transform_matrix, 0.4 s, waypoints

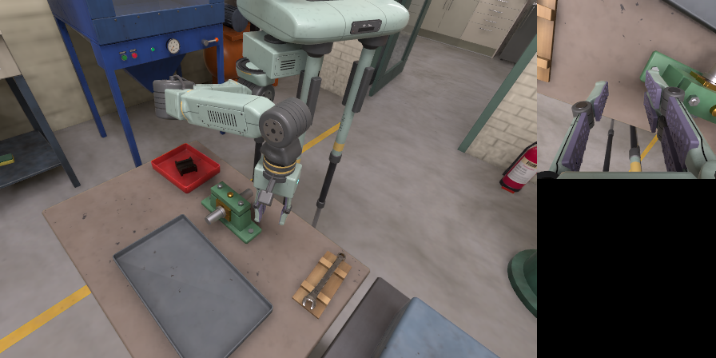R 435 475 118, 0 -1 -100, 65 -76 0, 42. Base. Camera 687 808 620, -42 -60 -69, -86 50 8
matrix: 0.762 0.647 -0.001 0.435 0.647 -0.762 -0.007 0.475 -0.005 0.004 -1.000 0.118; gripper: 0.042
base: 0.000 0.000 0.000

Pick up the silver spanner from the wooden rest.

matrix: 0.172 0.985 -0.001 0.416 0.985 -0.172 0.002 0.513 0.002 -0.001 -1.000 0.109
